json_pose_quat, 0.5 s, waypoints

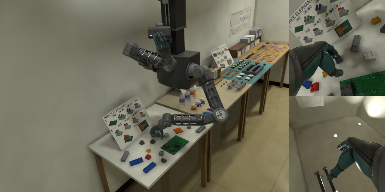R 396 159 1603, 11 -41 91, 63 73 25, 96, tips 15 -12 123, 21 106 124, 4 106 125, -13 107 122. L 356 62 825, -1 0 -100, -16 99 0, 52, tips 15 -13 124, 24 -80 125, 7 -80 125, -10 -41 66. Base. Camera 1350 999 1862, -62 -64 -44, -68 73 -11
{"right": {"position": [0.396, 0.159, 1.603], "rotation": [0.922, 0.180, 0.123, -0.320], "gripper": 0.096, "thumb": [0.015, -0.012, 0.123], "index": [0.021, 0.106, 0.124], "middle": [0.004, 0.106, 0.125], "ring": [-0.013, 0.107, 0.122]}, "left": {"position": [0.356, 0.062, 0.825], "rotation": [0.004, 0.080, -0.997, -0.001], "gripper": 0.052, "thumb": [0.015, -0.013, 0.124], "index": [0.024, -0.080, 0.125], "middle": [0.007, -0.080, 0.125], "ring": [-0.010, -0.041, 0.066]}, "base": [0.000, 0.000, 0.000]}

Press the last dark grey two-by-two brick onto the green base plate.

{"right": {"rotation": [0.922, 0.179, 0.122, -0.320]}, "left": {"position": [0.372, 0.021, 0.815], "rotation": [0.002, 0.085, -0.996, 0.000], "gripper": 0.053, "thumb": [0.015, -0.014, 0.124]}}
